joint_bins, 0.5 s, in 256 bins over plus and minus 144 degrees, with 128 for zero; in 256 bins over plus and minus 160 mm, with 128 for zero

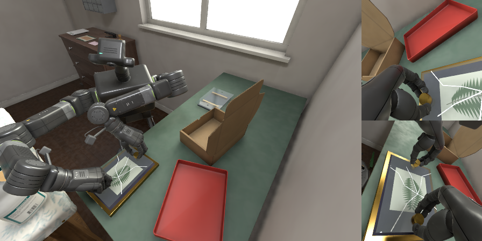R joints 120 44 -87 74 129 -86 -61, 576 -198 37, 0 0 -100, -10 99 0, 17, tips 15 30 124, 24 62 125, 7 62 125, -10 42 56, -22 41 51. L joints 136 -5 -97 86 96 -112 140, 486 -47 37, 0 0 -100, -56 -83 0, 17, tips 15 -30 124, 23 -62 125, 6 -62 125, -10 -42 56, -22 -42 51. Torso joints 107. Base. Camera 936 -30 605, -68 28 -68, 39 92 -1

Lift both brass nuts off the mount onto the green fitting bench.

128 128 128 128 128 128 127 5 129 124 130 128 130 129 128 130 129 128 129 128 128 128 128 128 128 128 128 128 128 128 5 128 132 130 128 127 128 128 126 129 128 128 128 128 128 128 128 128 128 128
